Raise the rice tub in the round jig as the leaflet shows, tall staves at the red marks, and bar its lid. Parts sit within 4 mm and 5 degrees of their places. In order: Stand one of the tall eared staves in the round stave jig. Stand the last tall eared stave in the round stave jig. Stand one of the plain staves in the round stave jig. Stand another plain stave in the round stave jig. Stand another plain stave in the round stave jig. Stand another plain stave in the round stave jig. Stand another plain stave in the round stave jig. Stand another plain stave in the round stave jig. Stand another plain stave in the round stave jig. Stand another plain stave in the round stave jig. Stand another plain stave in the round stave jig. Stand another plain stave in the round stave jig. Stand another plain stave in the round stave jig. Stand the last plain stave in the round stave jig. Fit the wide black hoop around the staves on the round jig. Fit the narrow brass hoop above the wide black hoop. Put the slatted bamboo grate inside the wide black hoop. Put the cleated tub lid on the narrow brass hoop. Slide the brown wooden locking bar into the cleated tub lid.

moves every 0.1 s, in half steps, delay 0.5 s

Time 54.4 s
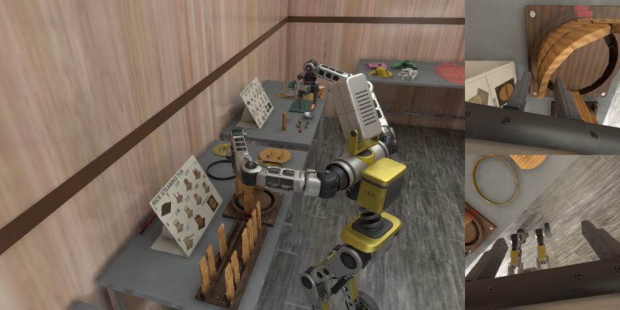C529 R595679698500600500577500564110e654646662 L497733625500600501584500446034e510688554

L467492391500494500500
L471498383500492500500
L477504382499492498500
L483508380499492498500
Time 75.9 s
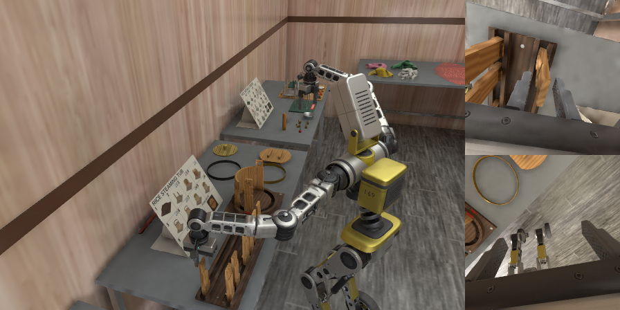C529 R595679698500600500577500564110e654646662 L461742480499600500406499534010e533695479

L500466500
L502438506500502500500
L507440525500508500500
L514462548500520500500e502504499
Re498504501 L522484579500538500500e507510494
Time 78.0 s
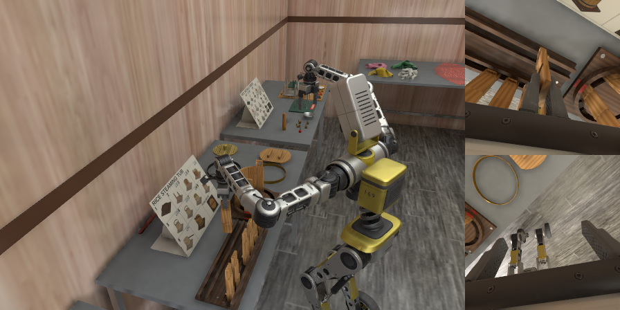C529 R595678698500600500577500564110e654646662 L483730559500600499524501597010e516692500

L531506558
L533508543
L532508533
L520506519
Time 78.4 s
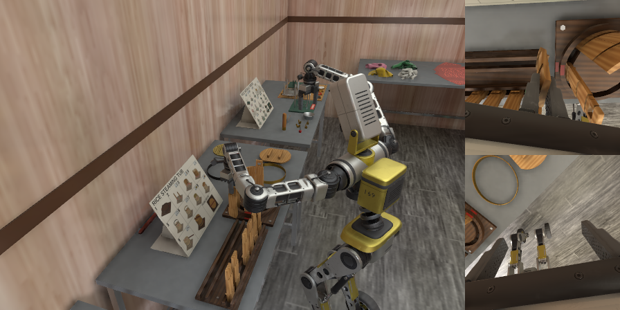C529 R595679698500600500577500564110e654647662 L491730583500600499566501575010e509690518

L506502507500500500500
L500500500
hold
hold
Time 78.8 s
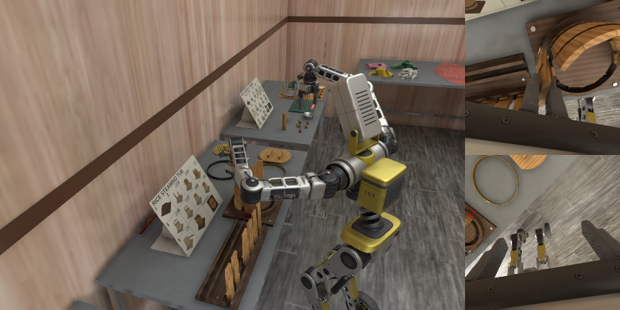C529 R595679698500600500577500564110e654647662 L498731595500600500572500570010e508690526

L502504501
L503508503
L503510503
L502510501
L502512501
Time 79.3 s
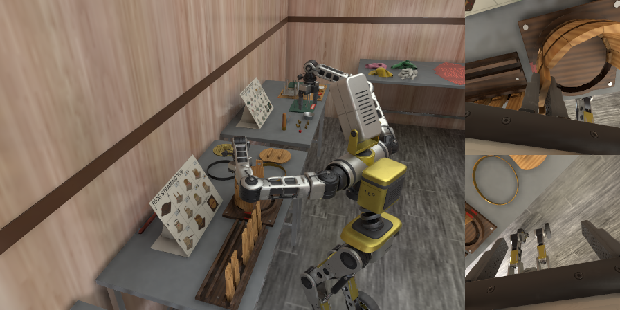C529 R595679698500600500577500564110e654647662 L499732597500600500572500570010e508690526

L500512500
L500512500
L500512500
L500512500
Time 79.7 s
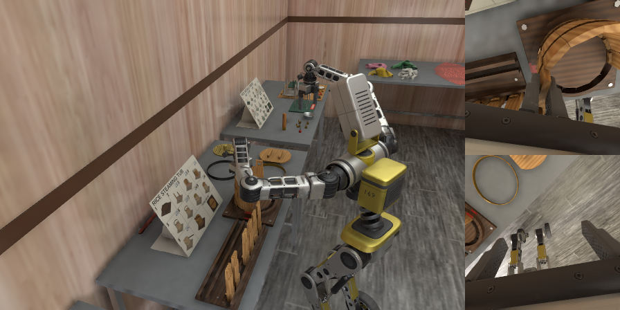C529 R595679698500600500577500564110e654647662 L500734597500600500572500570010e508690527

L498510501
L500510500
L500512500
L499512498
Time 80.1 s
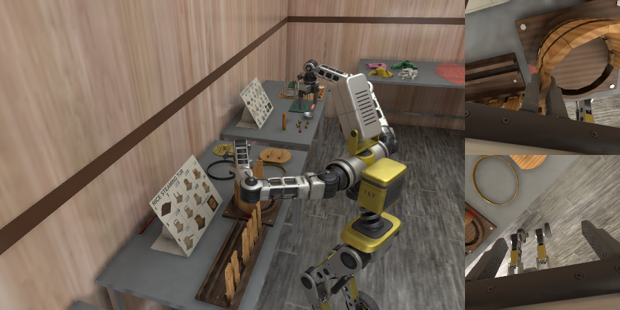C529 R595679698500600500577500564110e654647662 L500737597500600500572500570010e508691527

L499510498
L500506500
hold
hold
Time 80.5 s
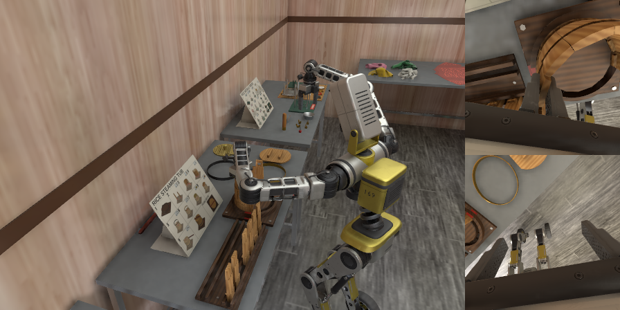C529 R595679698500600500577500564110e654647662 L500739597500600500572500570010e508692526

hold
L500504500500500500524
hold
hold
hold
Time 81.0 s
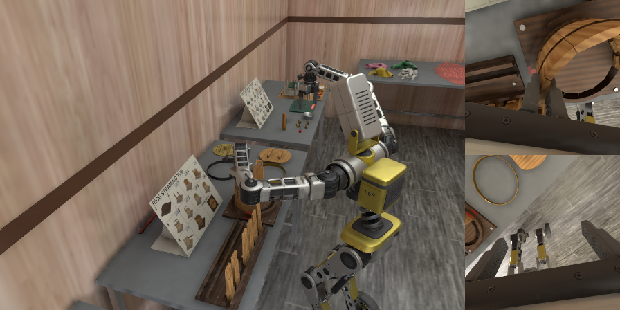C529 R595679698500600500577500564110e654647662 L500740597500600500572500570010e508692526

L500484500
L500458500
L498436501500496500500e501472504
L496428501500486500500
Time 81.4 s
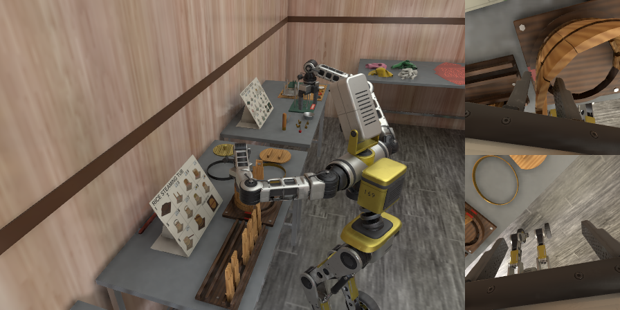C529 R595679698500600500577500564110e654647662 L500741597500600500572500570034e508693526

L492432500500472500500
L489444497500456500500
L495456481500440500500
L507466459500428500500
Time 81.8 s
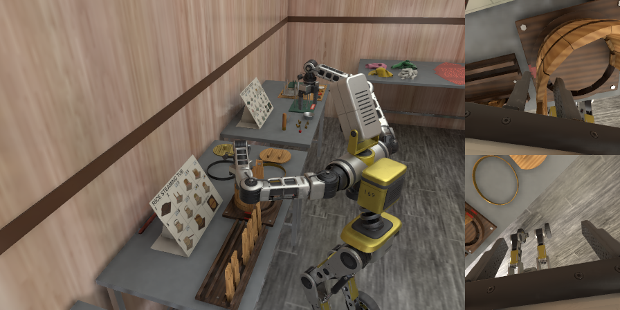C529 R595679698500600500577500564110e654647662 L500733597500600500571500570034e508690527

L516478446500428500500
L519490449500436500500
L521504450500436500500
L529512442500424500500
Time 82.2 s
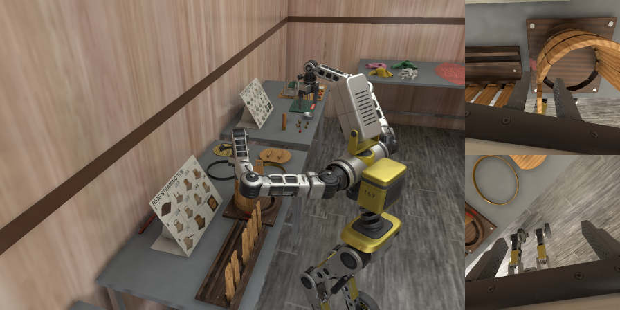C529 R595679698500600500577500564110e654647662 L498720596500600500546500589034e508685527

L537518433500414500500
L539526431500408500500
L539532433499406498500
L540536437499408498500
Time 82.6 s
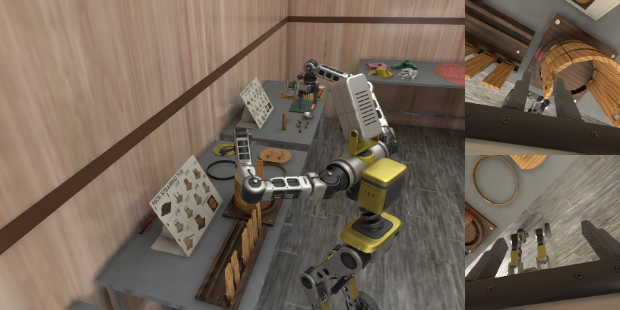C529 R595679698500600500577500564110e654647662 L502718585499600500497500600034e510686517

L536534444500416500500
L529530455500430500500
L519520472500454500500
L509508487499480498500
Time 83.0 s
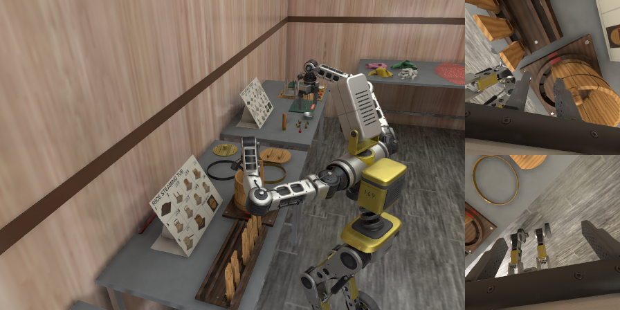C529 R595679698500600500577500564110e654647662 L510723570499600500436500577034e515690502

hold
hold
L500500500500500500500
hold
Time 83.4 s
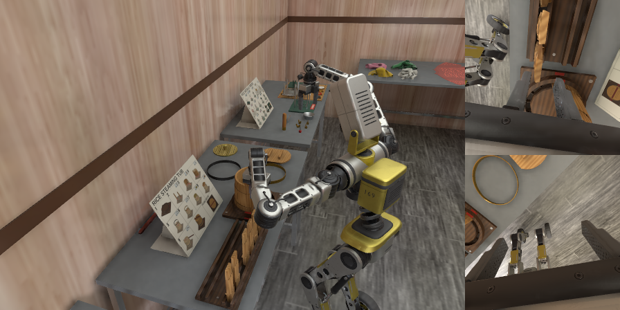C529 R595679697500600500577500564110e654647662 L516729561499600500407499537034e521693491

hold
L502524499
L502546499
L502554499
L502550499
L500532500
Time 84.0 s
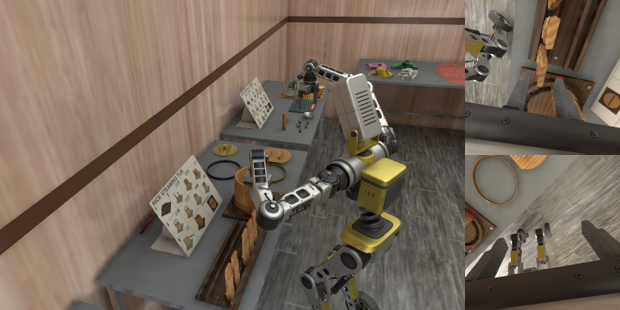C529 R595679698500600500577500564110e654647662 L517730560500600500406500534034e522693491

L500514500500500500466
L500504500
L500502500
hold
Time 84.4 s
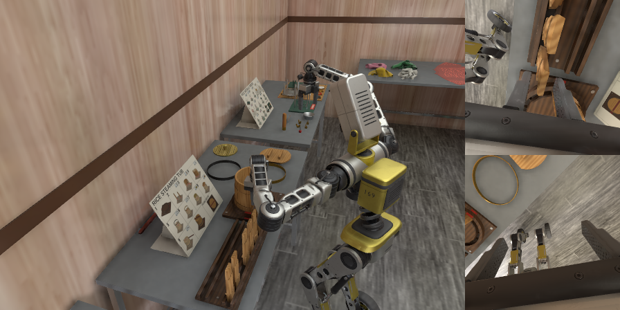C529 R595679698500600500577500564110e654647662 L517739560500600500406500534034e523694489

hold
hold
hold
hold
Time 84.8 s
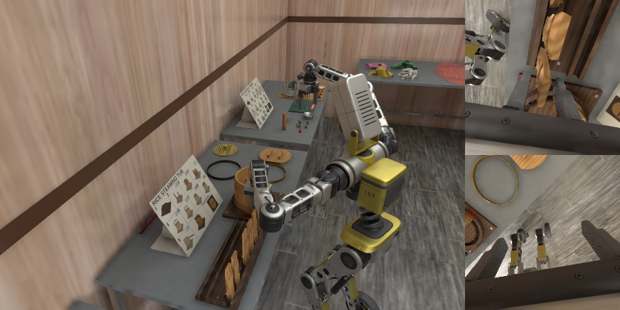C529 R595679698500600500577500564110e654647662 L517742560500600500406500534034e523694489

L500494500
L500468500
L501440504500498500500
L507442517500494500500
L512462536500486500500
L523482566500470500500e461482567
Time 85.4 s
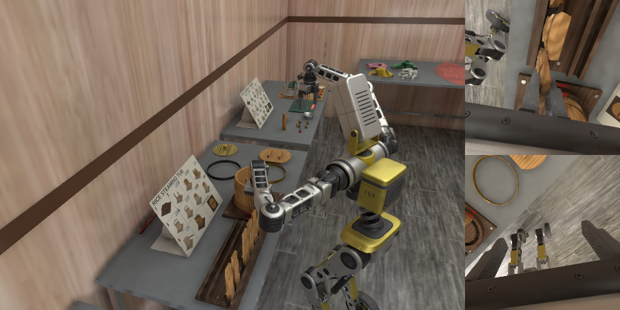C529 R595679698500600500577500564110e654647662 L517742560500600500406500534010e523694489

L532494591500454500500e451474593
L538500606501446502500
L539502610502444501500
L540500611502442499500
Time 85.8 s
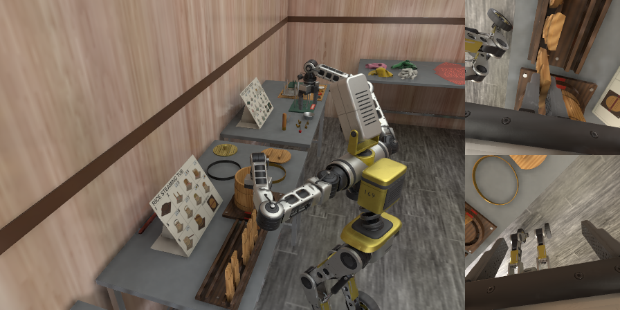C529 R595679698500600500577500564110e654647662 L518732563500600500405500531010e520693494

L540500611502440499500
L540500611502440499500e494478620
L539500610502442499500e506476617
L536500606502444499500
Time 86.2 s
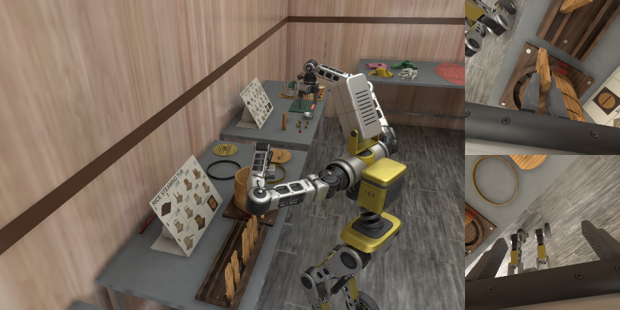C529 R595679698500600500577500563110e654647662 L525730582499600499400499498010e510687516

L531500597502450501500
L513504577501466502500
L491506558500484500500
L473508539502494499500
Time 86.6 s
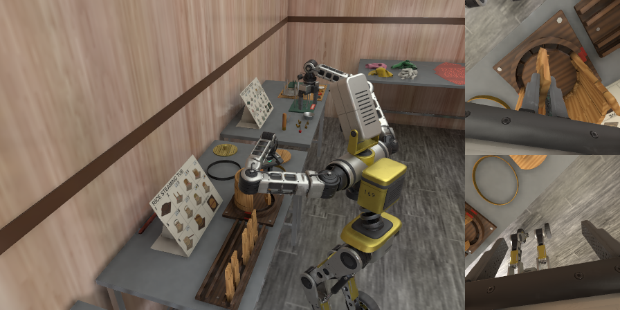C529 R595679698500600500577500564110e654647662 L533730606500600499410500456010e508683542

L467508522
L476506511
L490502503
hold
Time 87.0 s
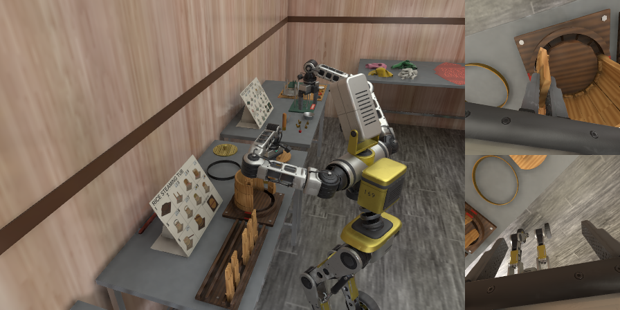C529 R595679698500600500577500564110e654647662 L538731625500600499427499431010e512682559

hold
hold
hold
L499502498
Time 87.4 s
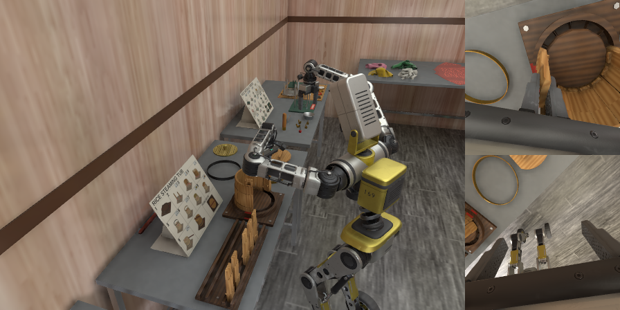C529 R595679698500600500577500564110e654647662 L533732629500600500428500430010e512683560

L497504497499500498500
L495508497
L496510499
L499512498
L499512498
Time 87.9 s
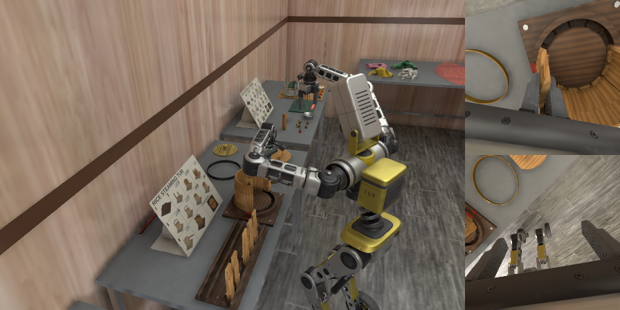C529 R595679698500600500577500564110e654647662 L533732629500600500428500430010e512683560

L500512500
L500512500
L500512500
L500512500
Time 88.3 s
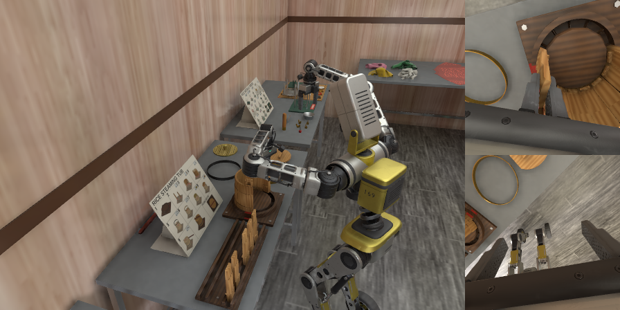C529 R595679698500600500577500564110e654647662 L532734629501600500428500430010e512684560

L500512500
L500512500
L500510500
L502510501
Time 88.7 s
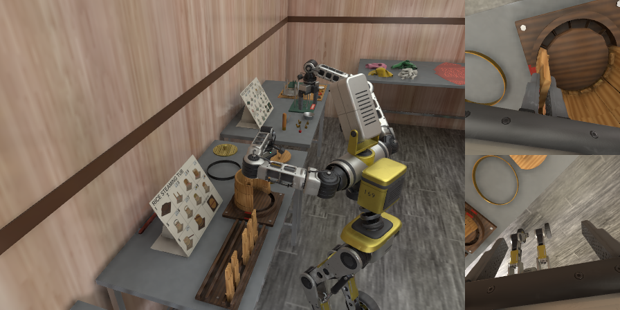C529 R595679698500600500577500564110e654647662 L532737628500600500428500430010e512685560

L502508501
hold
L500502500
hold
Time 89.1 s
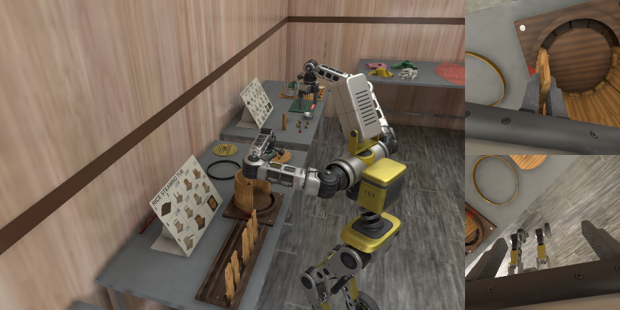C529 R595679698500600500577500564110e654647662 L532739628501600500428500430010e511686560

hold
L500502500500500500524
hold
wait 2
L500484500
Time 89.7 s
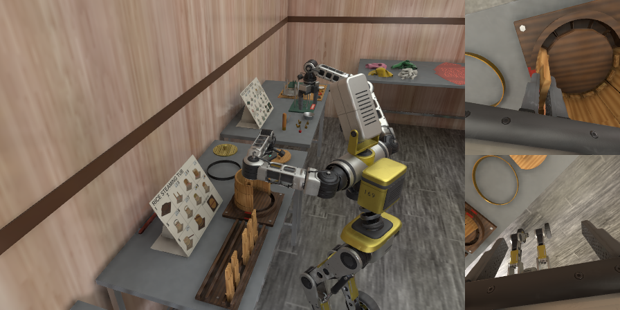C529 R595679698500600500577500564110e654647662 L532740629500600500428500430010e511687560

L498458501
L495436491500504500500
L492430473500508500500
L486438444500518500500
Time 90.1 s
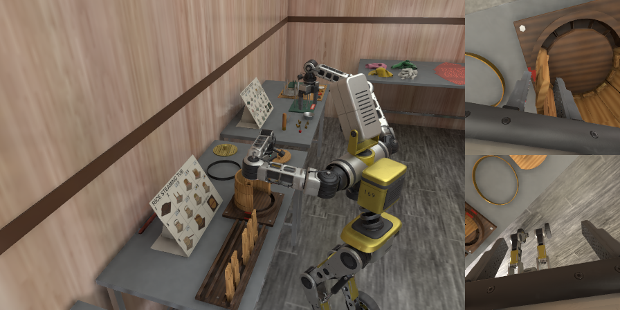C529 R595679698500600500577500564110e654647662 L533741629500600500428500430034e511687560

L480450412498534501500
L474462391498542501500
L471470383500544500500
L473478387499544498500
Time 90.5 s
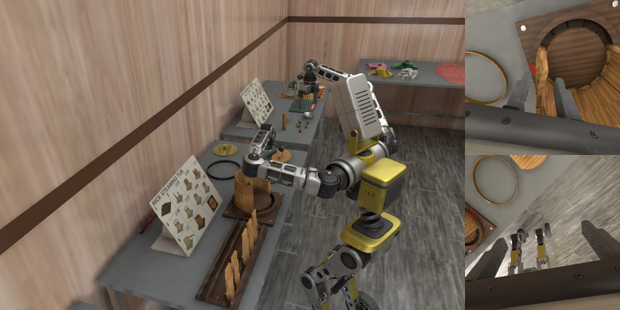C529 R595679698500600500577500564110e654647662 L532729626500600500426500432034e511682557

L475488395498540499500e506508395
L480494412498534501500
L486498435498524501500
L485502440498522499500
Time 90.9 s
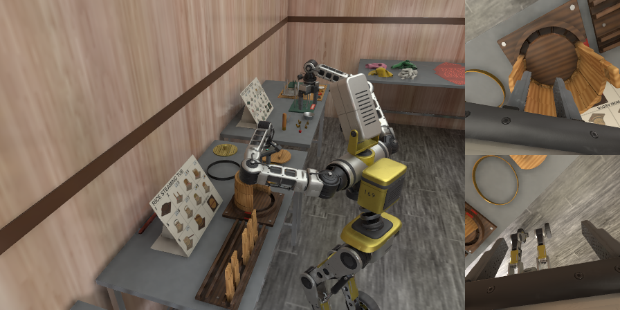C529 R595679698500600500577500564110e654647662 L526720605500600500411500455034e508681537

L481506424498530499500
L477514403500538500500
L473522389500542500500
L473532387500544500500
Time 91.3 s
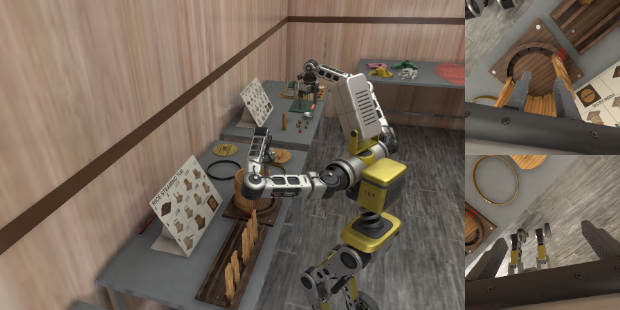C529 R595679697500600500577500564110e654647662 L522718586500600500402500479034e510683518

L474538393500544500500
L478536408498538501500
L485530432498528501500
L491518461498516501500
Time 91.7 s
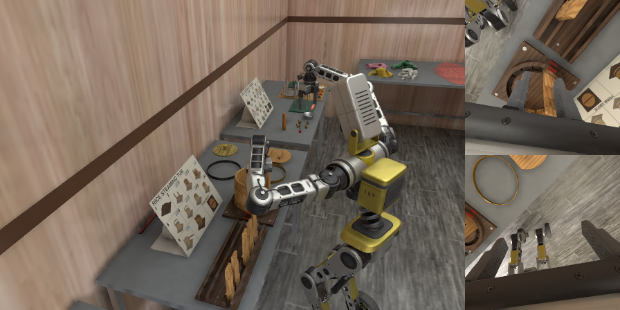C529 R595679698500600500577500564110e654647662 L517721567500600500400500504034e517690499

L496508485
L499502496500502500500
L500500500
hold
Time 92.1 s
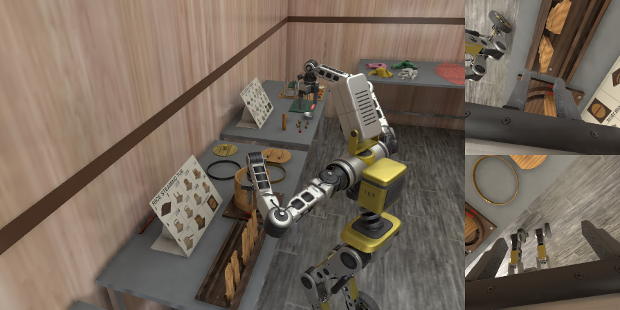C529 R595679697500600500577500564110e654647662 L512728547500600500405500531034e531696481

L499512502
L496534501
L496550501e509504493
L498554501e509506493
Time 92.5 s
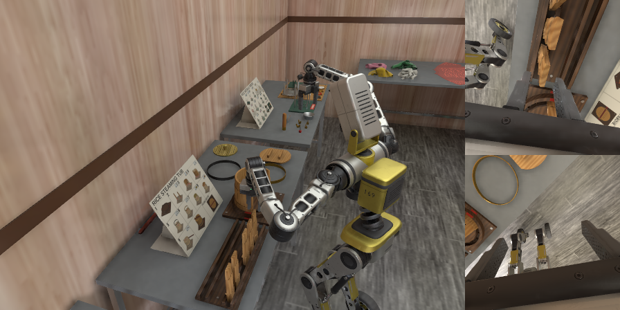C529 R595679698500600500577500564110e654647662 L512730545500600500406500534034e533696479

L500542500e507504496
L500522500e503500497
L500508500500500500466
hold
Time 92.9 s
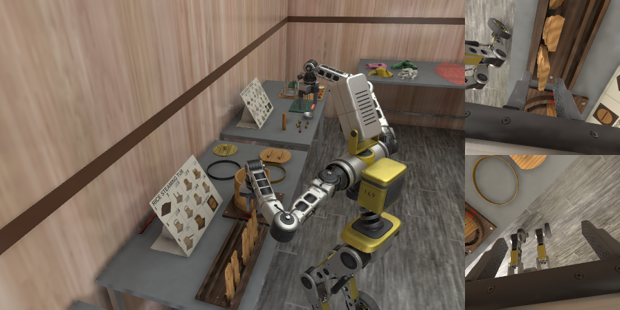C529 R595679698500600500577500563110e654647662 L511736545500600500406500534034e533696478

hold
hold
hold
hold
